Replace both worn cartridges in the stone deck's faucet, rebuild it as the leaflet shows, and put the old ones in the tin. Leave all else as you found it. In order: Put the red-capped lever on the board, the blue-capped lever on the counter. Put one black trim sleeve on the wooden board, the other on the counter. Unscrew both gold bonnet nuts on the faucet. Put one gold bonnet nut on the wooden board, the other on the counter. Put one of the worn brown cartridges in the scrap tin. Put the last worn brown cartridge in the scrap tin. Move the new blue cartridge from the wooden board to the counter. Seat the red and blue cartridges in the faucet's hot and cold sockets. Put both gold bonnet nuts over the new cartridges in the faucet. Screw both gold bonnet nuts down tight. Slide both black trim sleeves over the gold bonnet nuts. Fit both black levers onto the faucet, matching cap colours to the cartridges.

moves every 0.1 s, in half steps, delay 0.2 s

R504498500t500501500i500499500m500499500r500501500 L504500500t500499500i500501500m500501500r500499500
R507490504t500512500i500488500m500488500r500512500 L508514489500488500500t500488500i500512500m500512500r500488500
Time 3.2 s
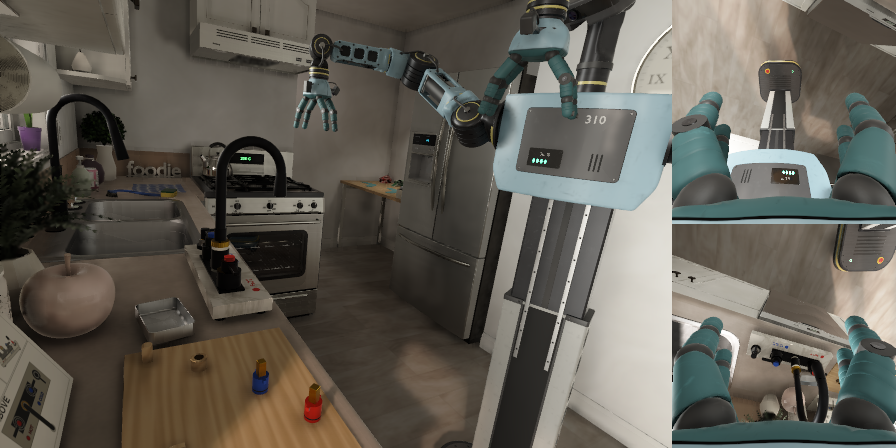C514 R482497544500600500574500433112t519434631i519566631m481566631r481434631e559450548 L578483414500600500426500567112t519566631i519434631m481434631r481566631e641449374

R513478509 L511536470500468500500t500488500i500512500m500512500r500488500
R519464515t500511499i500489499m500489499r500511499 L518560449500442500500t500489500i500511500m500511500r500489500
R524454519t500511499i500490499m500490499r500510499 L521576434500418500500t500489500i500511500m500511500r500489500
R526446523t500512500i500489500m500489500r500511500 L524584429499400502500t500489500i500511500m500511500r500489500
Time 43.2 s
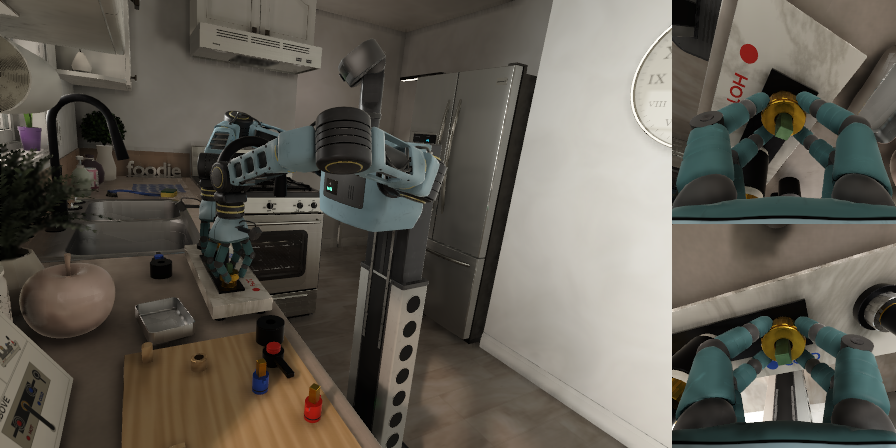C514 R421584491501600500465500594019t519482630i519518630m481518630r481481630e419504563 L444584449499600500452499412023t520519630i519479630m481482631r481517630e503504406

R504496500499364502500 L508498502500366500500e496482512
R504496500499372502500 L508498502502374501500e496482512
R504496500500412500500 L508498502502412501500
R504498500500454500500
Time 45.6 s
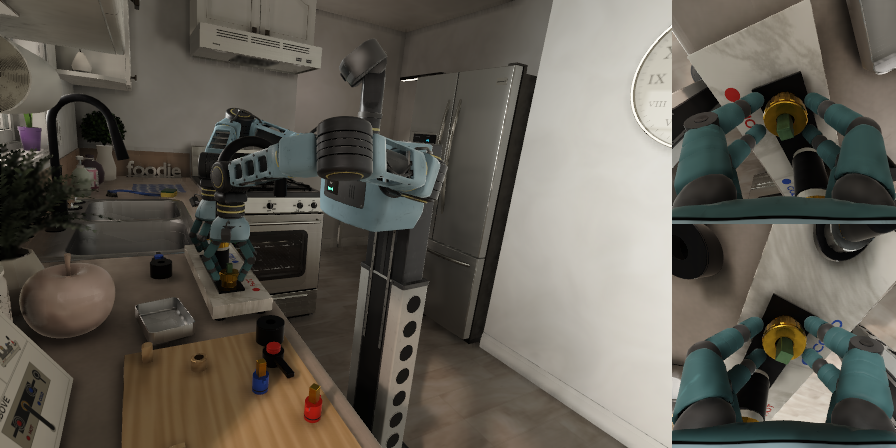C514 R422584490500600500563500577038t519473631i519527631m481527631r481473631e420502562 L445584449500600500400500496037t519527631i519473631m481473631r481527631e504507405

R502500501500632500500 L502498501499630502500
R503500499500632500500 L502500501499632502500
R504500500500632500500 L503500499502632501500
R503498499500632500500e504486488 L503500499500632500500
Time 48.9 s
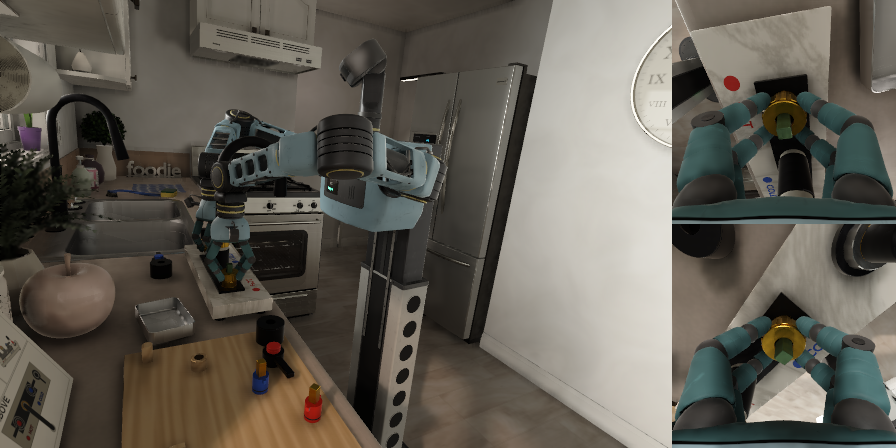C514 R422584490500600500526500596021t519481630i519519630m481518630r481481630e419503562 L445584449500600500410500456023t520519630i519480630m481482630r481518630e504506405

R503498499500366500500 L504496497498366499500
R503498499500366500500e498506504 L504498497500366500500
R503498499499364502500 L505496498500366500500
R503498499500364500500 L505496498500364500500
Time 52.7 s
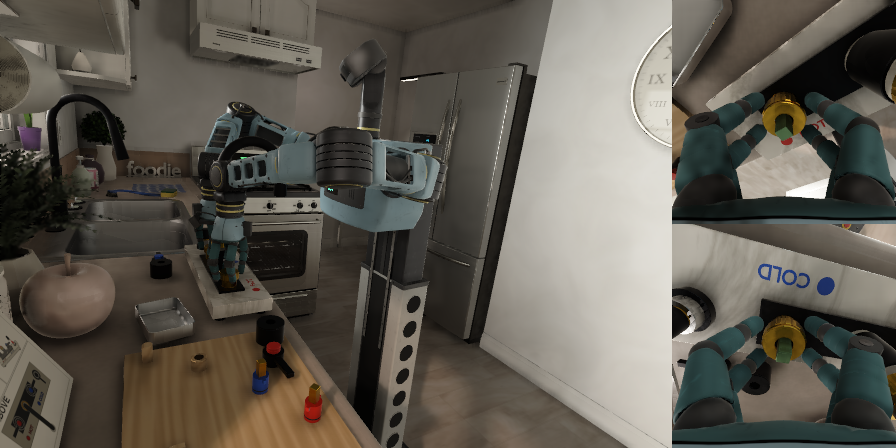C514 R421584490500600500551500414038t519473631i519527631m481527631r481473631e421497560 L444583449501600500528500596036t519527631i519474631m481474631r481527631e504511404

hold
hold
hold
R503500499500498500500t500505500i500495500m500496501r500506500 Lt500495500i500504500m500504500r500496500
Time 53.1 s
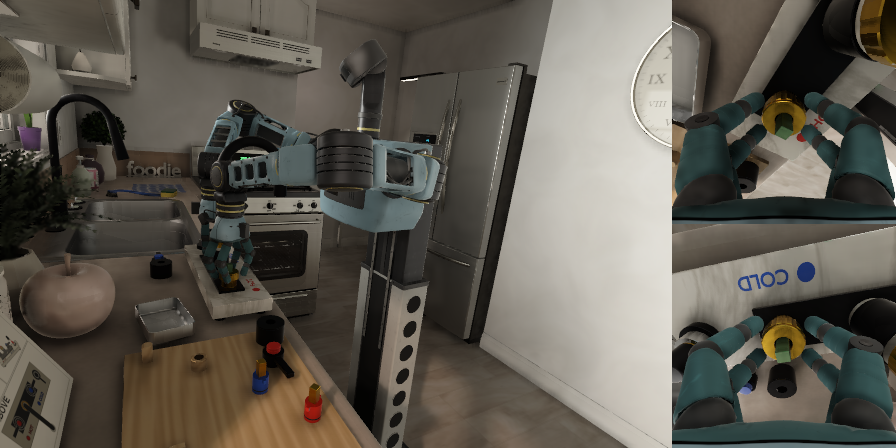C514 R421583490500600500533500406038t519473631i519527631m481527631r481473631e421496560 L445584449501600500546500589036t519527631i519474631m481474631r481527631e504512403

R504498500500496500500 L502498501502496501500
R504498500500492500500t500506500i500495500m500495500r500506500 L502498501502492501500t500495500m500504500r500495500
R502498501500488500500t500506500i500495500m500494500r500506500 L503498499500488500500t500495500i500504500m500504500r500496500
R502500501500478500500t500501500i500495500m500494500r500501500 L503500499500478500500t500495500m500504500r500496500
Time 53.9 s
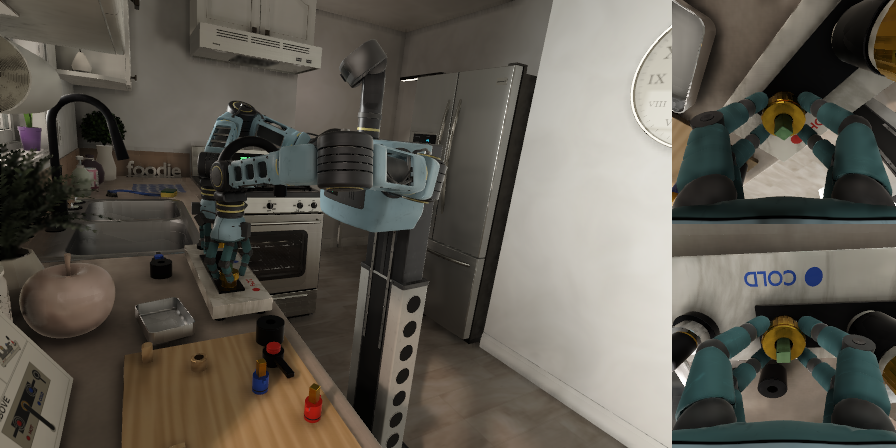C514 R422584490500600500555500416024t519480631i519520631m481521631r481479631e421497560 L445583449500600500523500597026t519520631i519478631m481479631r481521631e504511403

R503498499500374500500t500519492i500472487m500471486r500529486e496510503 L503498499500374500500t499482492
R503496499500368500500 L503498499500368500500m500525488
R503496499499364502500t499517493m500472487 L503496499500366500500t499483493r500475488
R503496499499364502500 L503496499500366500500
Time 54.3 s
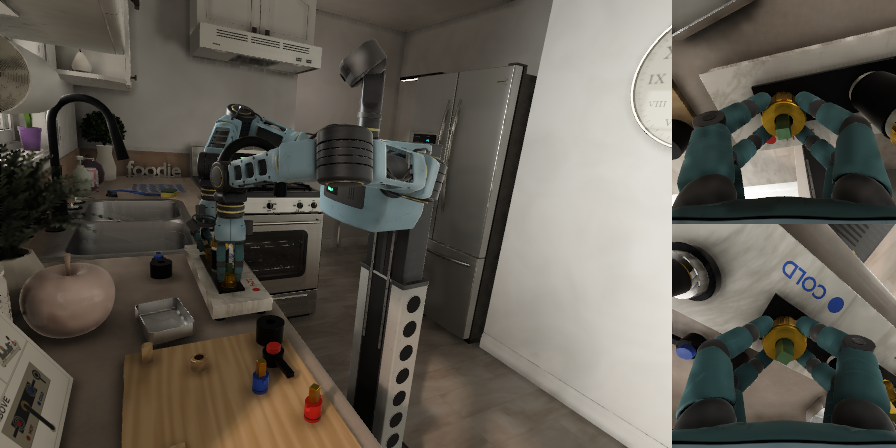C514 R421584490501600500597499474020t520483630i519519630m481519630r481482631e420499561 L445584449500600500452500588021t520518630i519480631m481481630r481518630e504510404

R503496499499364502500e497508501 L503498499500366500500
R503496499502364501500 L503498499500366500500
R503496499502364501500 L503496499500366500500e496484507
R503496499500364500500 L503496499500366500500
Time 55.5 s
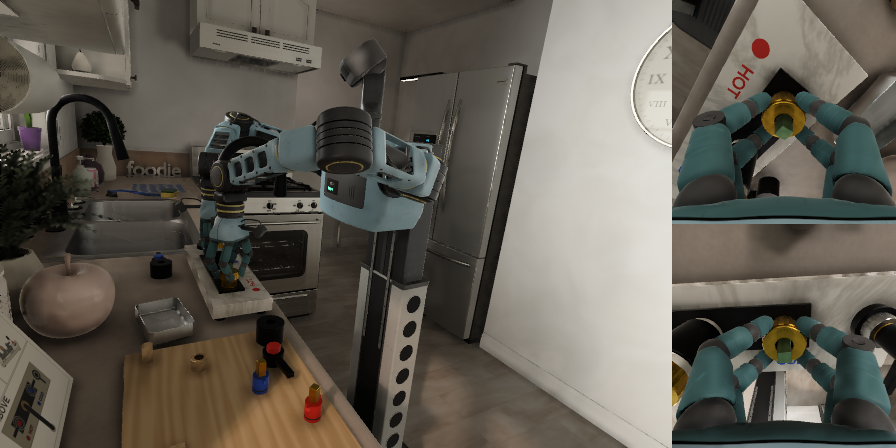C514 R422584490500600500447500585020t520483630i519519630m481519631r481482631e419505563 L445583449500600500471500404021t520518630i519480630m481481630r481518630e503504406

R502496501500372500500e499504497 L504496500500374500500
R502496501500410500500 L503496499500412500500
L502498501500454500500
hold
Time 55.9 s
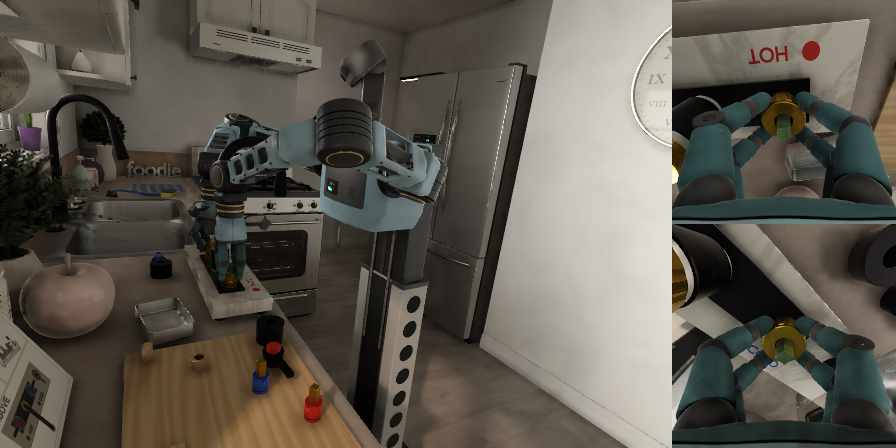C514 R422583490500600500402500521020t520483630i519519630m481519631r481482631e419506563 L445583449500600500548500412021t520518630i519480631m481481630r481518630e503501407

Lt499489496i501519492m501518493r501483493
Li501519492m501517493r501483493
Rt499512495i500479491m500479491r500522490 Lt499492497i501514494m501513495r501487495
R503498499500502500500t500504499i500493498m500492498r500508498 L504498500500504500500t500497500i500505499m500505499r500495499
R503498499500508500500t500499500i500501500m500501500r500499500 L504498500500510500500t500501500i500499500m500499500r500501500
R503498499500526500500t500497500i500503500m500503500r500497500 L504498500500526500500t500503500i500497500m500497500r500502500
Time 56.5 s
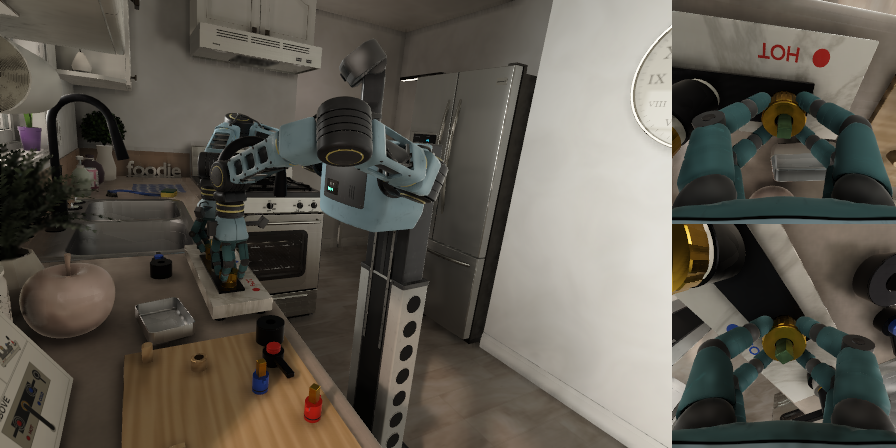C514 R422583490500600500400500509020t520483630i519519630m481519631r481481631e419506563 L445583449500600500558500418023t520519630i519480630m481481630r481519630e503500408

R503498499500548500500t500496500i500505500m500505500r500496500 L504498500500548500500t500504500i500496500m500495500r500504500
R503498499499580502500t499493500i500507500m500506500r500493500 L503498499500582500500t499506500i500495500m500494500r500505500
R502498501499606502500m500505500r500493500 L502498501500612500500i500497500m500494500r500505500e500512496
R502498501500622500500i500502500m500502500r500496499 L502498501500628500500m500497500r500503500
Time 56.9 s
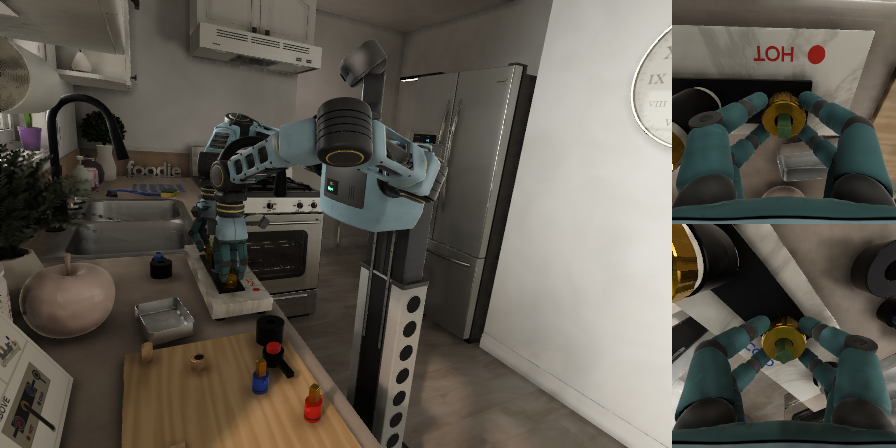C514 R422583490501600500403500523027t520479630i519522631m481523631r481478631e419506563 L445583449500600500546500411029t520522630i519477631m481477631r481522631e503501407

R502500501500628500500r500499500e501490494 L502500501500634500500m500499500
R504500502500630500500r500501500 L503500499500636500500
R503498499500630500500 L503500499500636500500
R504498500500628500500 L503500499499636502500
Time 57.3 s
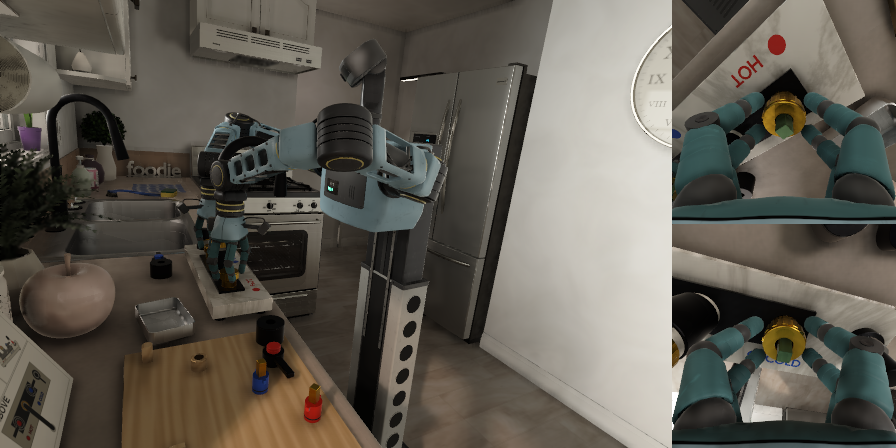C514 R421583490500600500448500585037t519473631i519527631m481527631r481472631e419504563 L445583449500600500466500406036t519526631i519474631m481473631r481527631e503504406

R503498499500628500500e503488490 L504498502500636500500
R502500501500628500500 L502498501500636500500
R502498501500630500500 L504498500500636500500e502508496
R502498501500630500500 L503500499502636501500
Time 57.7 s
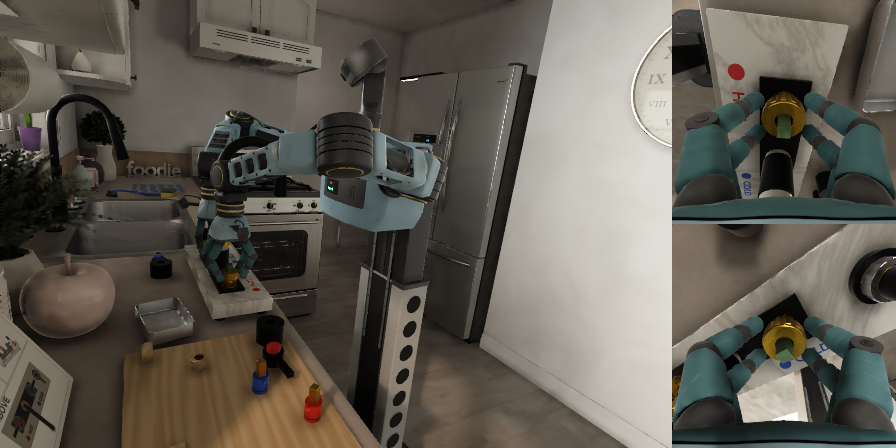C514 R422583490500600500523500597037t519473631i519527631m481527631r481473631e420503563 L445583449500600500407500462036t519526631i519474631m481473631r481527631e503507405

R503498499500630500500 L503500499500636500500
R503498499500628500500 L502500501500636500500
R503498499500628500500e503488490 L502498501499638502500
R502500501500630500500 L502498501502638501500
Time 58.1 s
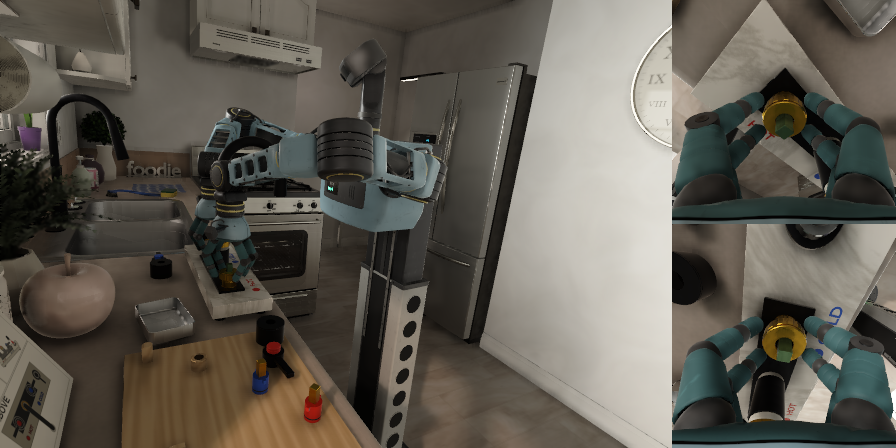C514 R422583490500600500586500551037t519473631i519527631m481527631r481473631e420501562 L445583449501600500410500543036t519526631i519474631m481473631r481527631e504508404

R504500502500630500500 L503498499502636501500
R504500500500630500500 L503500499500636500500
R503498499500622500500e504486488 L503500499500628500500e500504500
R502498501500584500500 L502500501500590500500
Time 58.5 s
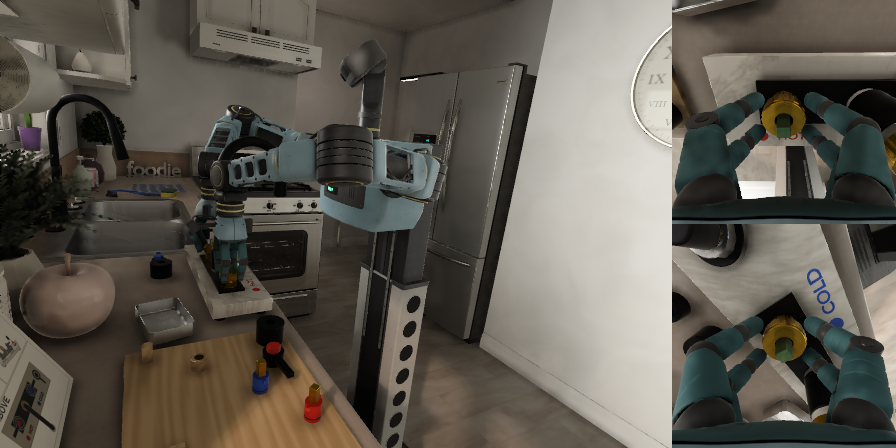C514 R422583490500600500597500475037t519473631i519527631m481527631r481473631e420499561 L445583449500600500472500596036t519526631i519474631m481473631r481527631e504511403

R502498501500542500500 L502498501500546500500
hold
hold
R502498501500500500500
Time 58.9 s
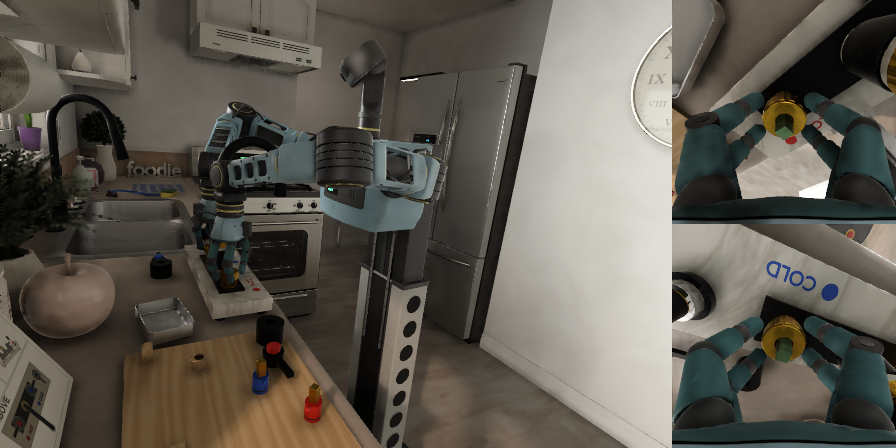C514 R422583490500600500575500434037t519473631i519527631m481527631r481473631e421498561 L445583449501600500521500598036t519526631i519474631m481473631r481527631e504511404

Rt500504500i500496500m500495500r500505500 Lt500496500i500504500m500504500r500495500
R502500501500498500500 L504500500500498500500
R503500499500496500500i500496500m500495500r500505500 L504500500500496500500i500504500m500504500
R503500499500492500500t500504500i500496500m500495500r500505500 L503498499500492500500t500496500i500504500m500504500r500496500
R503498499500488500500i500496500m500495500r500505500 L502498501500488500500t500501500i500504500m500504500r500496500
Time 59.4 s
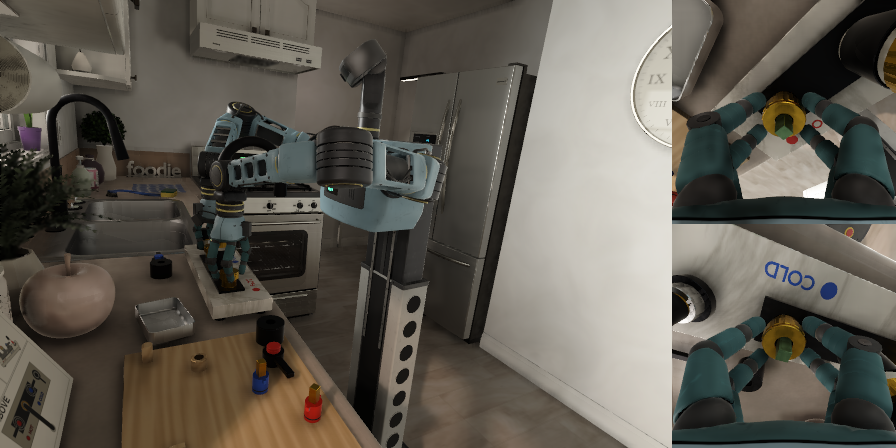C514 R421583490500600500575500434031t519476630i519524631m481523631r481477631e421498561 L445583449501600500521500598030t519523630i519477631m481476631r481523631e504511404

R502498501500478500500t500499500i500496500m500495500r500501500 L502498501500476500500i500499500m500504500r500496500
R504498502500462500500t500503499i500494498m500494498r500507498 L503500499501462503500t500499500i500501500m500501500r500499500
R504498502500436500500t500511496i500484494m500484493r500518493 L503500499499436502500t500492498i500512496m500511497r500489496
R502498501502408501500t500518494i500475489m500474488r500528487 L502498501500410500500t500485495i500523491m500521492r500479491
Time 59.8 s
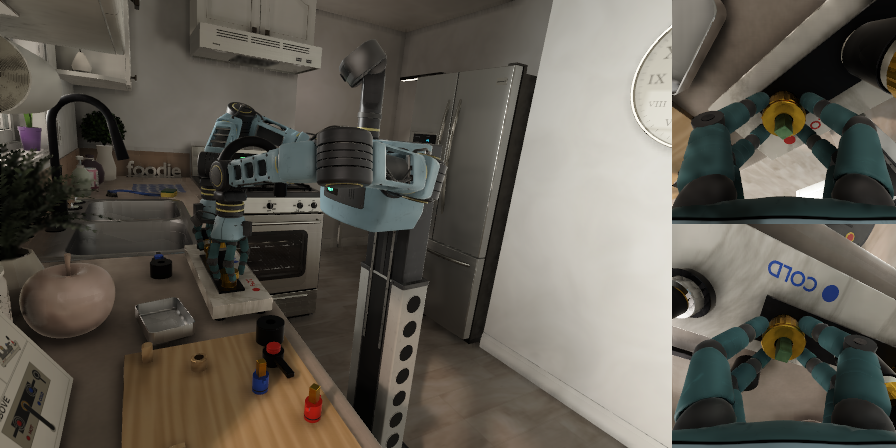C514 R422583490500600500581500441028t519478631i519521631m481520632r481479632e421498561 L445583449501600500511500599029t519523631i519478631m481479631r481520631e504511404

R502498501502388501500t499516494m500476489r500526488 L502498501500390500500t500483494i500526489m500524490r500475489
R502498501500376500500t499516494i500474488m500474487r500528487e497508501 L502498501500380500500t499483493i500527487m500524488r500473487
R502496501500370500500r500527487 L502498501499376502500t499484494
R502496501500368500500 L502496501500376500500m500523489e497486505
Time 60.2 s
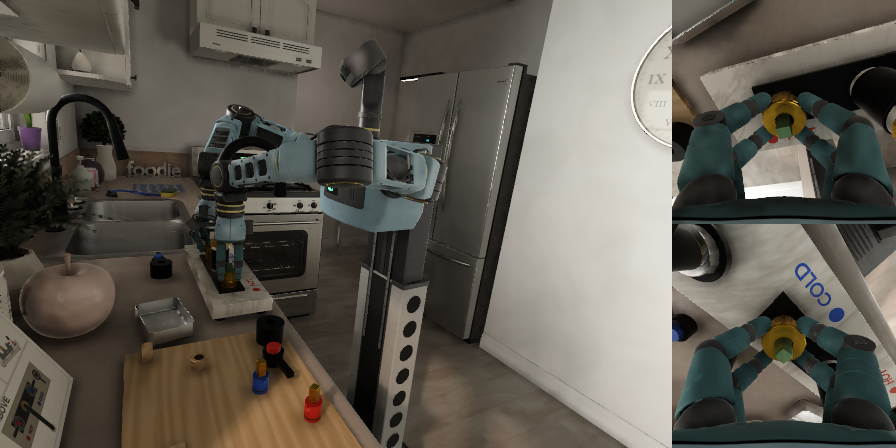C514 R422583490500600500600500493022t519481630i519519630m481518630r481482631e420500561 L445583449500600500458500591022t519519630i519481630m481483630r481518630e504510404

R502496501499368502500 L503496499500376500500i500526488
R502496501499368502500 L501496498500376500500
R502496501499368502500 L503496499500374500500
R503496499500368500500e498508499 L503496499500374500500
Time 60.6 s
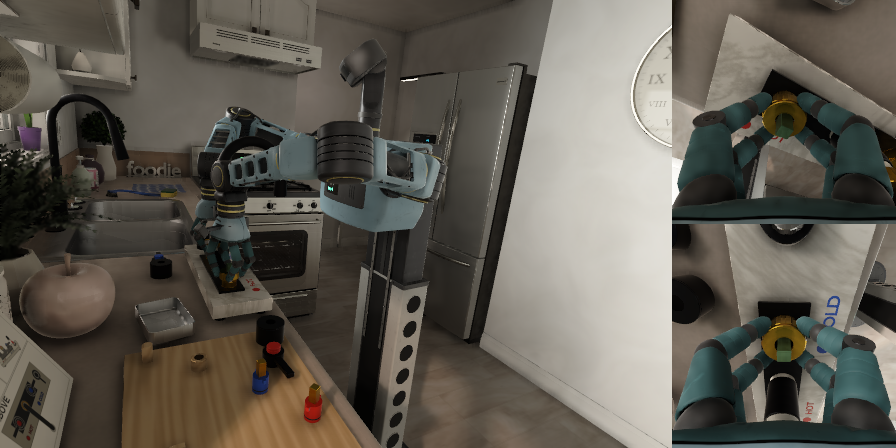C514 R422583490500600500574500567022t519481630i519519630m481518630r481482631e420502562 L445583449500600500407500537022t519519630i519481630m481483630r481518630e504508404

R503496499500368500500 L503498499500374500500
R503496499500366500500 L503496499500376500500
R503496499499366502500 L503496499500376500500e495484509
R503494499500368500500 L503496499500376500500
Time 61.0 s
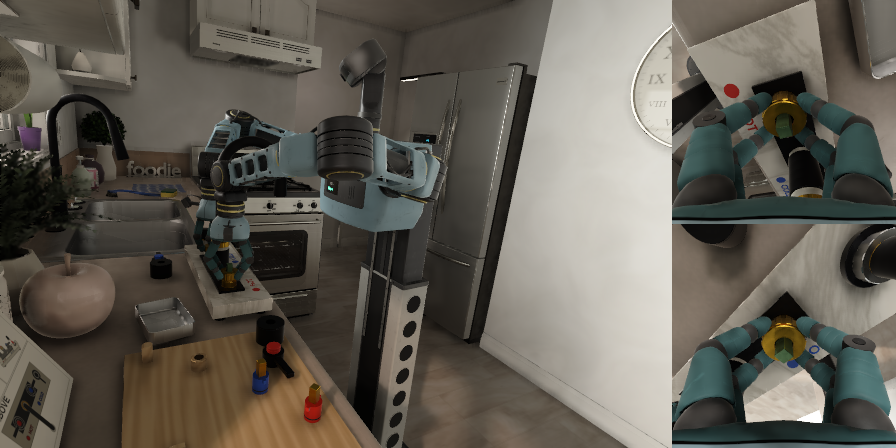C514 R422583490500600500513500599022t519481630i519519630m481518630r481482631e419503563 L445583449500600500404500471022t519519630i519481630m481483630r481518630e504507405

R503494499500368500500e499504497 L504496497500376500500
R503496499500368500500 L503496499500376500500
R503496499500368500500 L503496499500374500500
R502496501500376500500 L504496500500374500500
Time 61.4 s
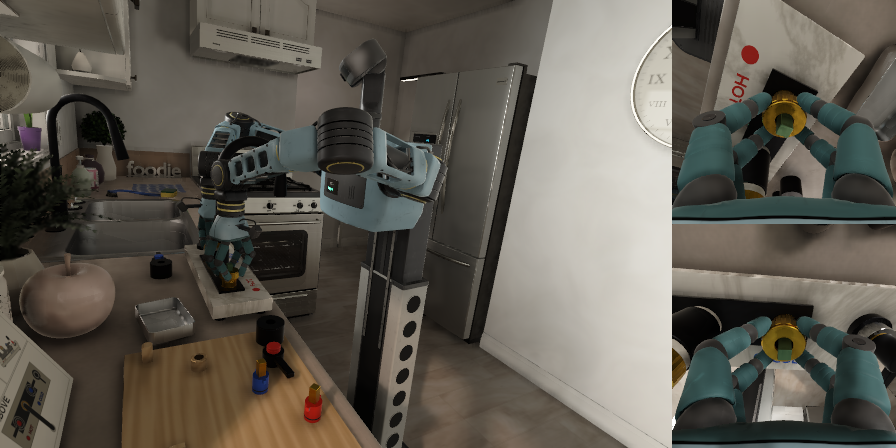C514 R422583490500600500437500577022t519481630i519519630m481518630r481482630e419505563 L445583449500600500451500413022t519519630i519481630m481483630r481518630e504504406

R503496499500412500500 L504496500500376500500
L503496499500384500500e497482510
L503496499500418500500
L504496500500458500500
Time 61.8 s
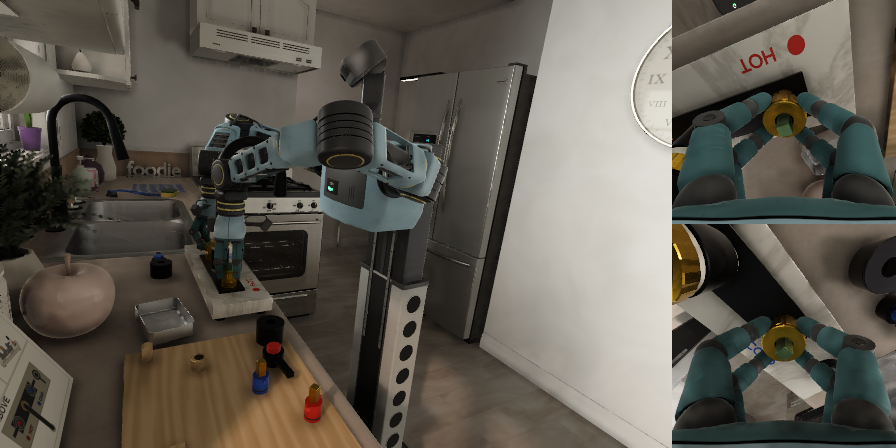C514 R422582490500600500401500515022t519481630i519519630m481518630r481482630e419506564 L445583449500600500525500403022t519519630i519481630m481483630r481518630e503501407

hold
hold
hold
R503492499 L504494500
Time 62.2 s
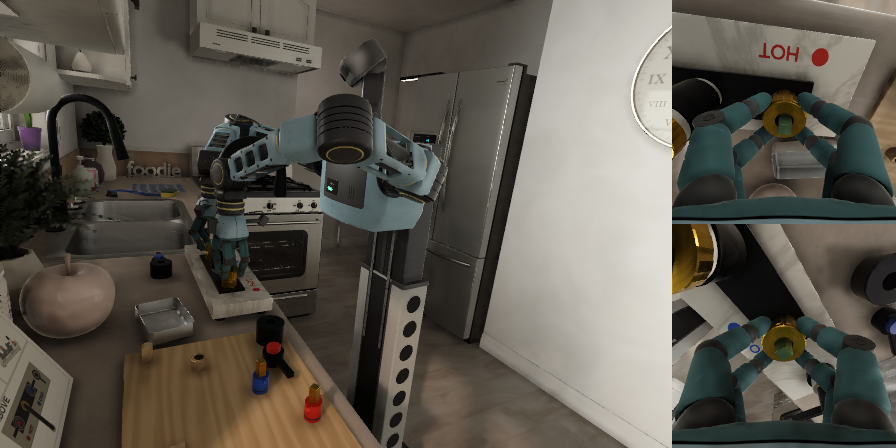C514 R421582490500600500400500509022t519481630i519519630m481518630r481482630e419506564 L445582449500600499558500418022t519519630i519481630m481483630r481518630e503499408

R503484499 L504486500
R503470499 L504474500
R503456499500502500500e505478503 L503462499
R498446495500518500500 L503454495500506500500
R491446486500540500500 L502452488500518500500
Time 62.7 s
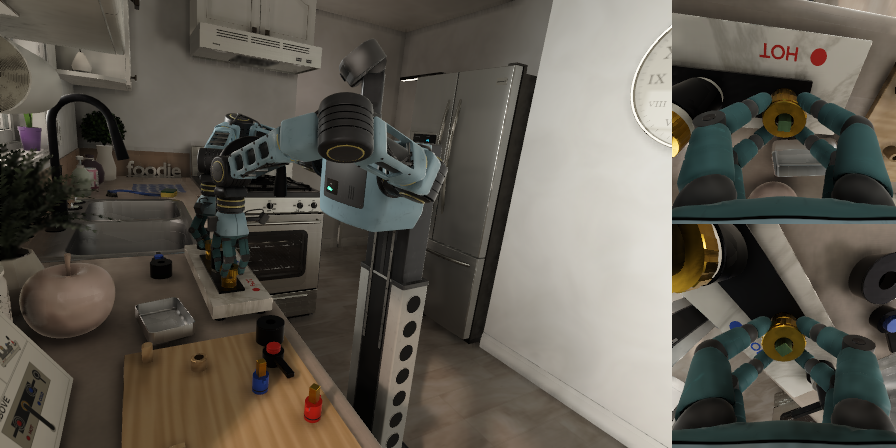C514 R421579490500600500400500510022t519481630i519519630m481518630r481482630e419504565 L445579449500600500557500418022t519519630i519481630m481483630r481518630e504498408

R478466473500568500500 L506466463500542500500
R467490460500588500500 L509488437500564500500
R463512455500600500500 L511508420500582500500
R464522456499604502500e498500449 L512522418500592500500
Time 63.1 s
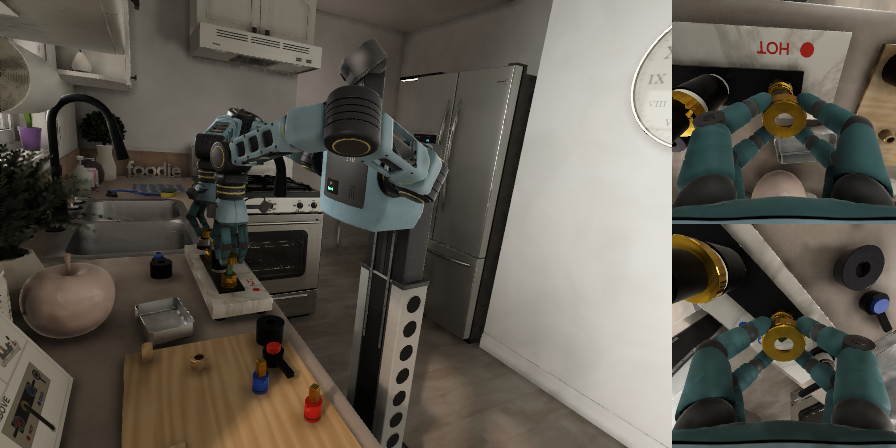C514 R419571487501600500407501536022t519481630i519519630m481518630r481482630e420501561 L445572445500600500544500410022t519519630i519481630m481483630r481518630e508497404

R469528461499606502500e499500450 L511526424500596500500
R470528466499606502500 L511526431498596499500
R471528469499606502500 L510526433498596499500
R470528466499606502500 L510526433498596499500
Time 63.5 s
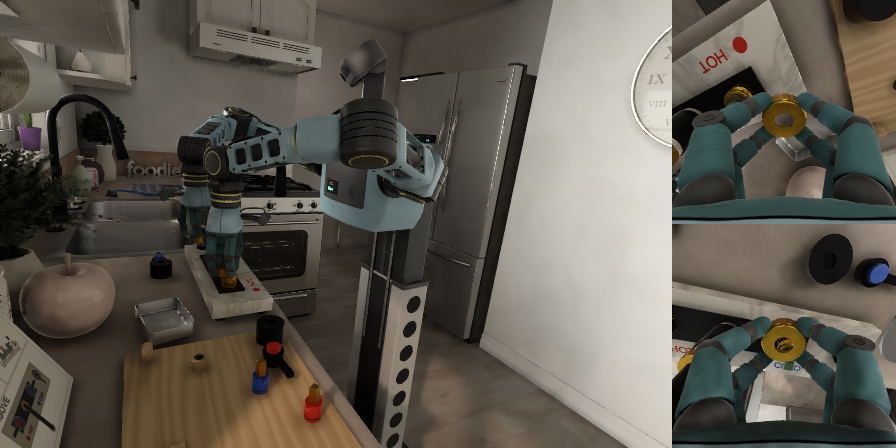C514 R412575480501600500447500585022t519481630i519519630m481518630r481482630e419502553 L446576431500600501490501400022t519519630i519481630m481483630r481518630e514502398

R470530466499606502500 L509526432499598502500
R471530464499606502500 L510526430499598502500e522520484
R471532464499604502500e505516448 L511528429499598502500
R470534466499604502500e507514447 L510528426497596501500
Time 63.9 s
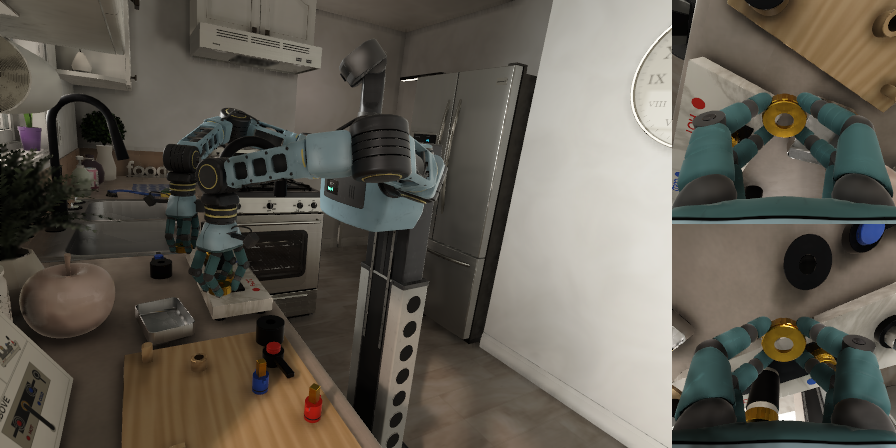C514 R407580474501600500501500600022t519481630i519519630m481518630r481482630e419503547 L448580420500600500442500418022t519519630i519481630m481483630r481518630e518506395

R470542466499604502500 L511536424498594499500
R470550466499602502500 L510544426498586499500
R477560474499582502500 L508552443500564500500
R484564483499556502500 L507554465499538502500
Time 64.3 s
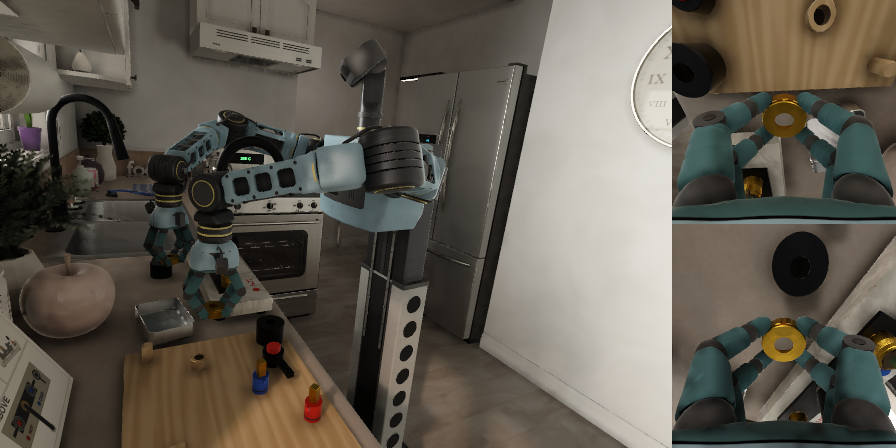C514 R401588467501600500567499574022t519481630i519519630m481518630r481482630e421508536 L449587405500600500404500471022t519519630i519481630m481483630r481518630e522511392

R492554494499530502500 L505544487
R498540499 L504530497
L502516501
R503508504
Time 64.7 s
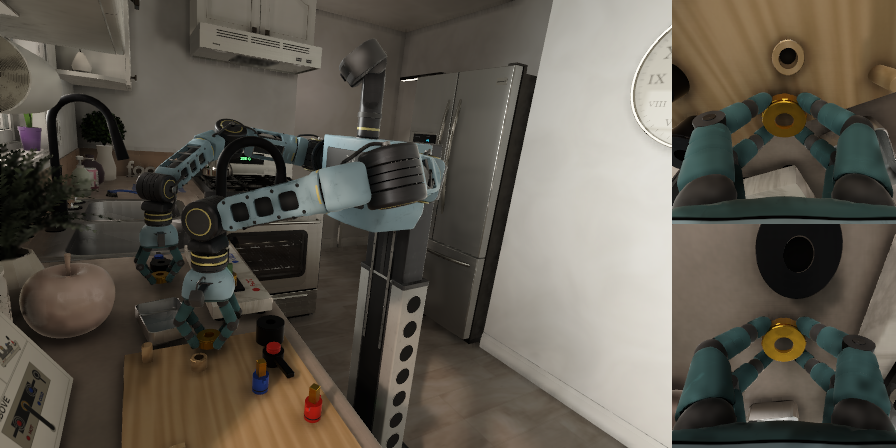C514 R398598464500600501588499548022t519481630i519519630m481518630r481482630e421514531 L450596399500600501400500493022t519519630i519481630m481483630r481518630e522515392

L501500503
hold
hold
hold
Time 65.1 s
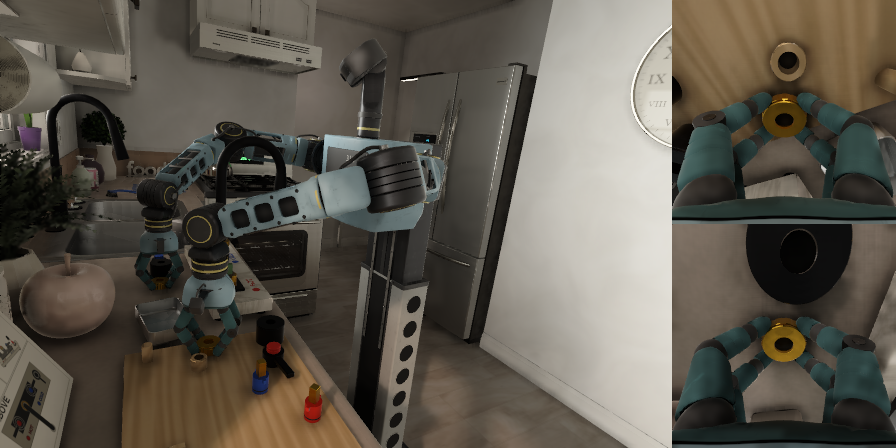C514 R398600464500600500588500548022t519481630i519519630m481518630r481482630e421514530 L450597399500600500400500493022t519519630i519481630m481483630r481518630e522516392

hold
L500498504
R500498504
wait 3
Rt499511496i501480491m501480491r501521491 Lt499488496i501521491m501518492r501480491
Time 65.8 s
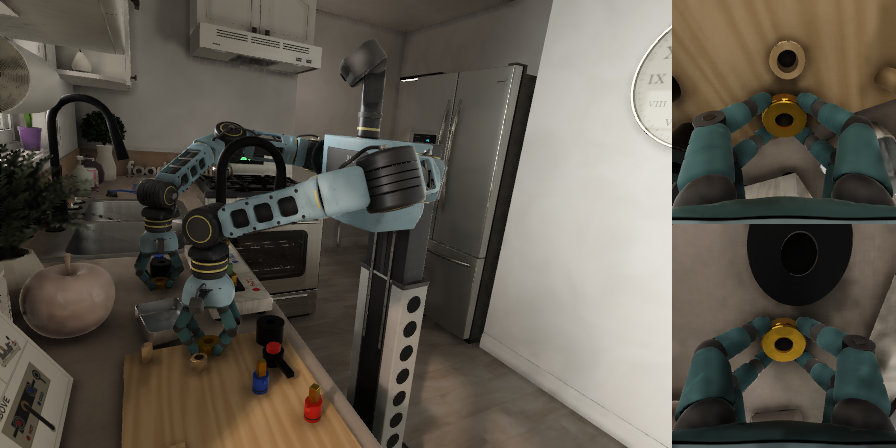C514 R398600464500600500588500548022t519481630i519519630m481518630r481482630e421514531 L450597399500600500400500493022t519519630i519481630m481483630r481518630e522516392

Rt500504499i500493498m500493498r500507498 Lt500496499i500507498m500506498r500493498
Rt500499500i500501500m500501500r500499500 Lt500501500i500499500m500499500r500501500
Rt500497500i500503500m500503500r500497500 L501496503t500503500i500497500m500497500r500503500
R504496502t500495500i500504500m500504500r500495500 Lt500504500i500496500m500496500r500504500
R504492502 L503492504
R503480504498500499500i500502500 L503478506500498500500t500502500i500498500m500498500
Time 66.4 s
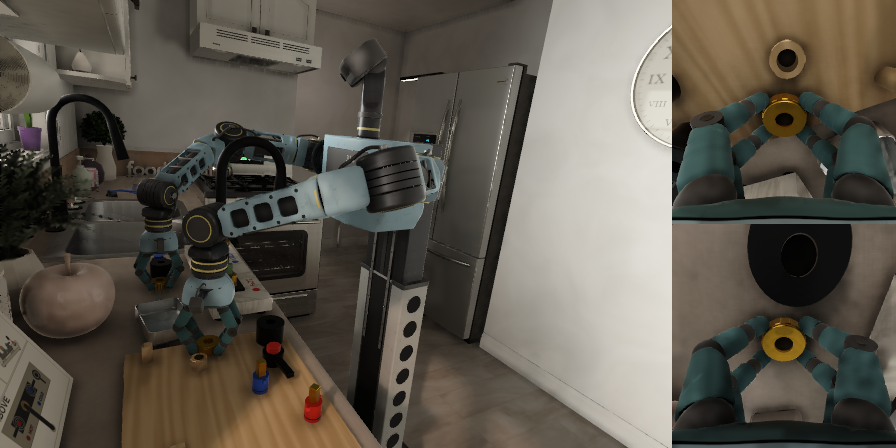C514 R398600464500600500588500548029t519477630i519523630m481521631r481478631e421514531 L450597399500600500400500493029t519523630i519477631m481479630r481522631e522516392

R503466506495500497500i500502500m500504500r500497500 L503464515502496501500i500498500m500497500r500503500
R510446512488500493500t499499500i500502500 L505452541504490500500
R517428520479500489500t499499501m500503500r500498500 L509450573509484500500t499501500i500498500m500497500r500503500
R530418534471500482500t500499501i500502500 L513452600511478501500t499502501m500497501
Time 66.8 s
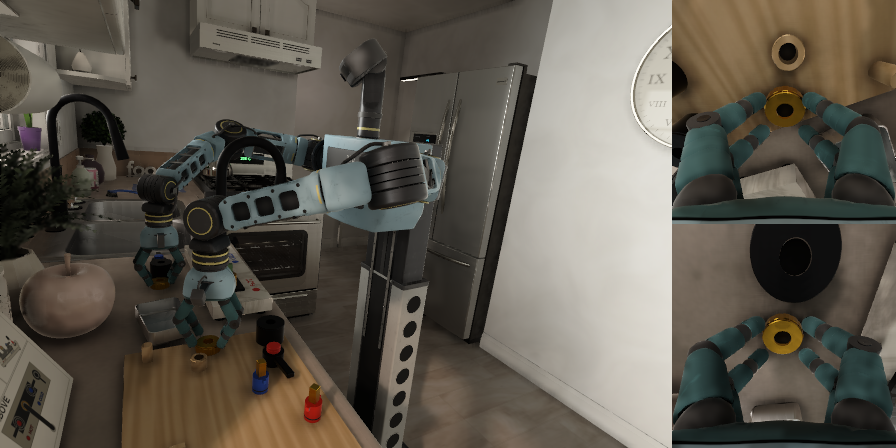C514 R398596464501600498588500548034t519475630i519525630m481524631r481475631e421512532 L450593401499600501400499492033t519525630i519475631m481477630r481524631e522515391

R543414547464500479500t500499501m500501500r500499500 L515456617512474502500
R554418560458500476500 L510460623514470503500e489478508
R560424566457500475500 L502460625516468504500
R566430569457498475500 L489458623516468504500
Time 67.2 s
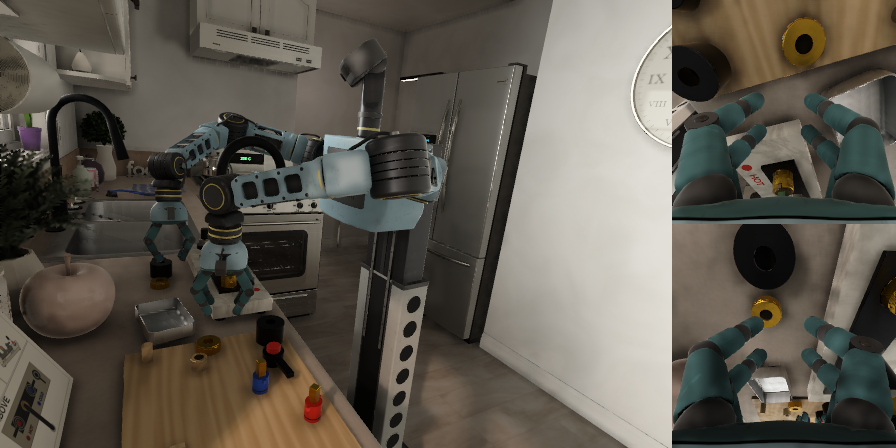C514 R404582470510598480588501548037t519473631i519527631m481526631r481473631e418506548 L452585418498600507402499478037t519527631i519474631m481473631r481526631e524511391

R567438569459498474500 L478456619516470504500
R567452567466498478500i500500501 L467456609514474503500
R563470560474500482500 L462458598512478504500
R547496543481500488500 L464466576510484503500
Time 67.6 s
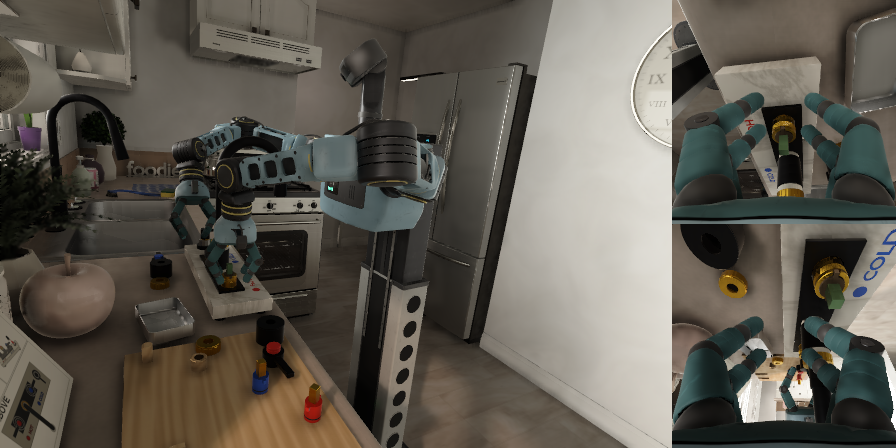C514 R415570481523587456588501548038t519473631i519527631m481527631r481473631e421508575 L449578439493599514408499460037t519527631i519474631m481473631r481526631e519507394

R531516528 L473474556
R517520511496498495500 L485484533504496502500
hold
hold
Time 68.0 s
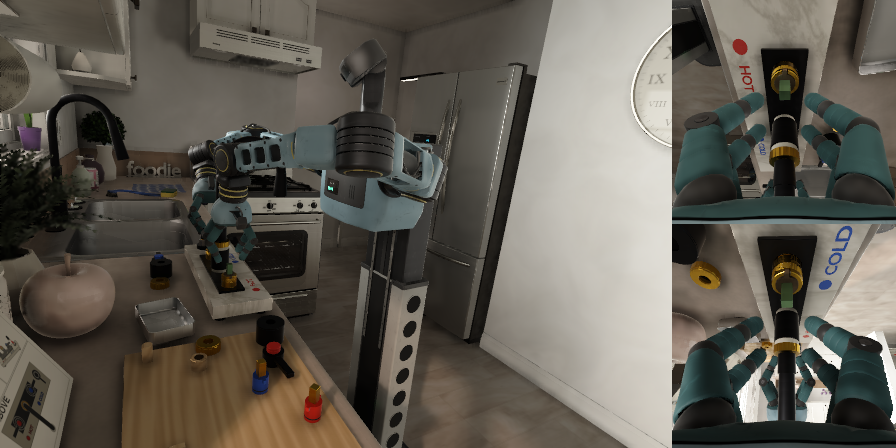C514 R422570488528580447588501548038t519473631i519527631m481527631r481473631e427513590 L443572453490598518412500452037t519527631i519474631m481473631r481526631e510505400

hold
hold
hold
hold
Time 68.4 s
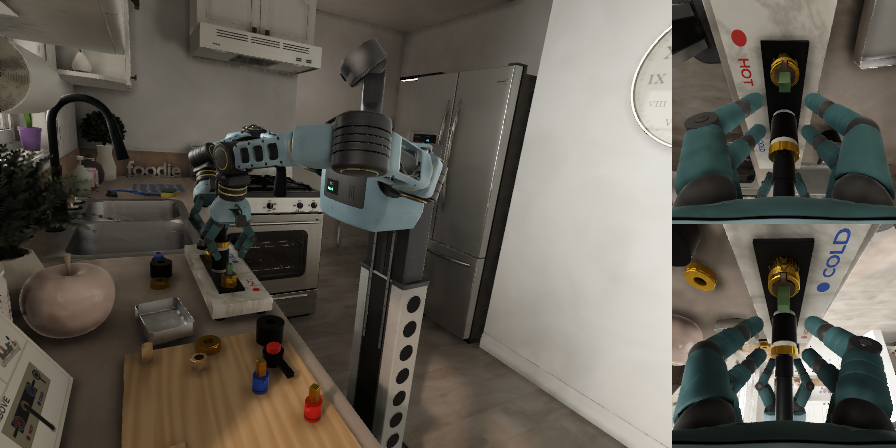C514 R423570488529580447588500548038t519473631i519527631m481527631r481473631e427514590 L442572453490598518413500452037t519527631i519474631m481473631r481526631e510504400

L502500496
hold
R504500497
Re497490492
Le498494504
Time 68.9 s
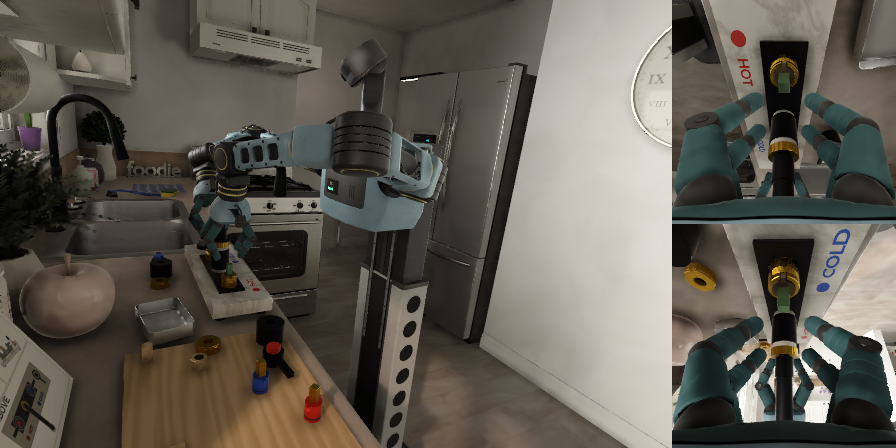C514 R423570488529580447588500548038t519473631i519527631m481527631r481473631e427514590 L442572453490598518413500452037t519527631i519474631m481473631r481526631e510505400

hold
hold
L503512499t500495500i500504500m500505500r500496500
R502498501 L502526501
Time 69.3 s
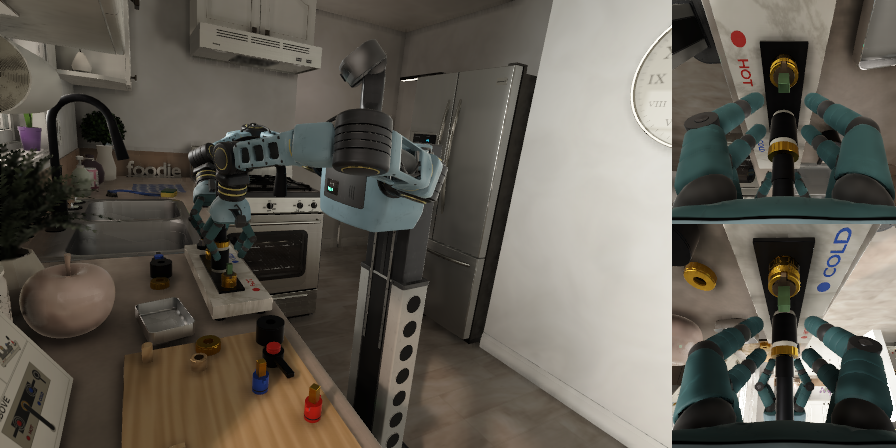C514 R423570488529580447588500548038t519473631i519527631m481527631r481473631e427512590 L442572453490598518413500452037t519527631i519474631m481473631r481526631e510504400

L502534501t500495500i500504500m500505500r500496500
L504532502t500495500i500504500m500505500r500496500
L504524500t500495500i500504501m500505500r500496501
L504518500t500495500i500504501m500505500r500496501
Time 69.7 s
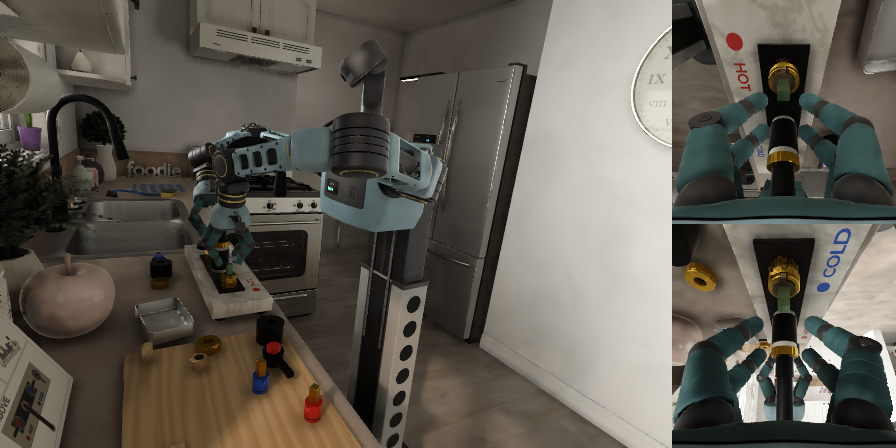C514 R423570488529580447588500548038t519473631i519527631m481527631r481473631e427512590 L442576453490598518412500452027t519521631i519478631m481478631r481523631e509505400

Lt500495500i500504500m500505500r500496500
Lt500495500i500505500m500505500r500495500
Lt500495500i500506500m500505500r500494500
Lt500496500i500505500m500505500r500495500
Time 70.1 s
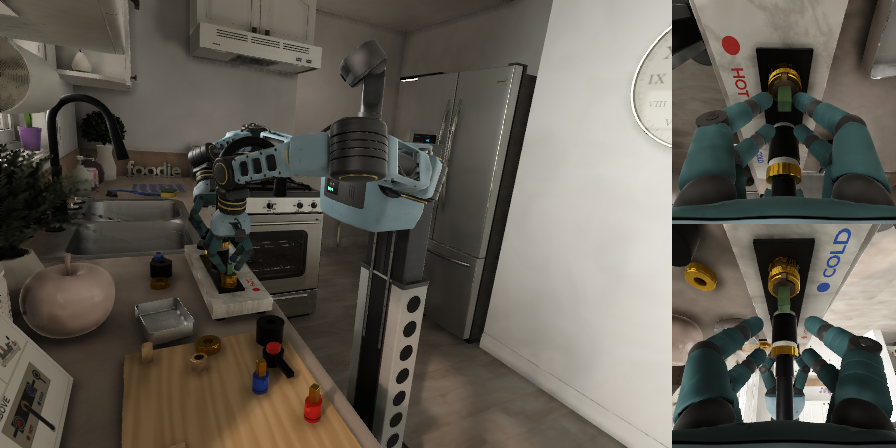C514 R423570488529580447588500548038t519473631i519527631m481527631r481473631e427512590 L442579453490598518413500452015t519514631i519483631m481485631r481517631e509507400

Lt500499500i500505500m500504500r500495500
Lt500496498i500506497m500506497r500494497
Lt500490495i500515493m500513493r500487493
Lt500485492i500522488m500520489r500480489
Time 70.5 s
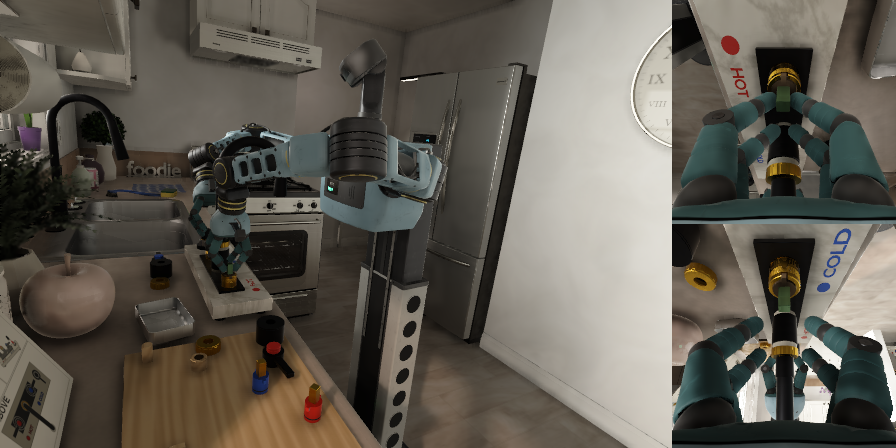C514 R423570488529580447588500548038t519473631i519527631m481527631r481473631e427512590 L442579453490598518413500452009t519512631i519487631m481490631r481511631e509507400

hold
L503498499t500486494i500522489
L503492499
L503484499
